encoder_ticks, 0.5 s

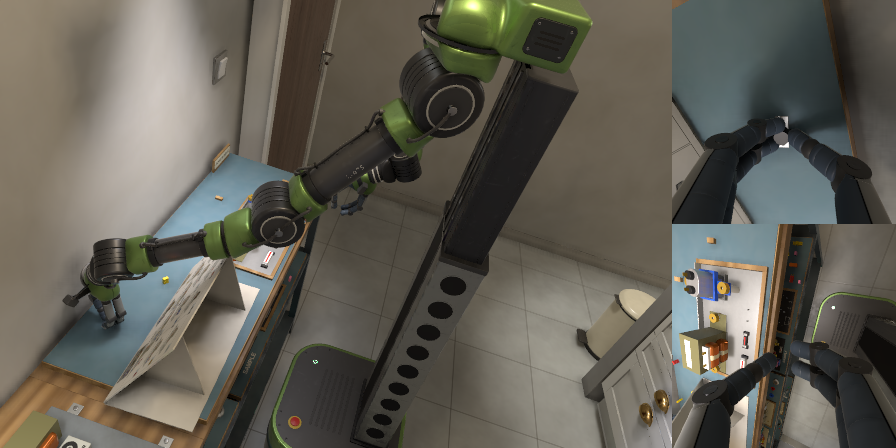R joints -92 -45 133 -59 -81 -98, 218 -102 183, 34 0 -94, -91 -25 -32, 14, tips 0 -16 146, 12 15 147, -12 15 147. L joints 22 33 37 33 -49 117, 634 401 39, -8 4 -100, 91 -40 -9, 4, tips 0 12 145, 12 -7 146, -12 -11 147. Torso joints 832. Base. Camera 132 1035 1021, 6 -78 -62, -95 -24 21
1005,1535,3557,1374,1128,928,14,0,-16,146,12,15,147,-12,15,147,2294,2424,2469,2421,1493,3380,4,0,12,145,12,-7,146,-12,-11,147,832,0,0,2048

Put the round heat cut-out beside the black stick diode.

1003,1536,3556,1374,1126,929,14,0,-17,145,12,15,147,-12,15,147,2291,2383,2588,2388,1428,3435,0,0,4,142,12,-3,144,-12,-1,143,832,0,0,2048
